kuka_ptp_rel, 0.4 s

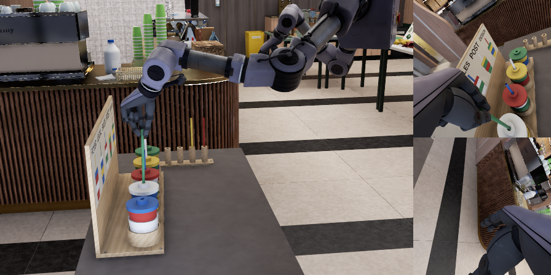R joints 15 32 132 -164 115 -171, 420 -300 335, -12 -29 -95, 99 -8 -10, 96, tips 15 -12 123, 26 105 124, 5 106 125, -16 106 122, -40 102 103. L joints 22 58 72 76 -72 -38, 505 630 287, 0 0 -100, -94 35 0, 1, tips 15 -39 125, 21 -53 126, 5 -56 125, -11 -40 64, -27 -37 58. Torso joints 594. Base. Camera -201 1726 670, 40 -86 -30, -91 -42 -2

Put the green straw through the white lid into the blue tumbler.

R: PTP_REL {A1 0.01, A2 -0.08, A3 -0.01, A4 -0.07, A5 0.01, A6 -0.05}
L: PTP_REL {A1 3.44, A2 -6.71, A3 -11.17, A4 -4.05, A5 2.69, A6 -9.22}
L: GRIP(0.0)
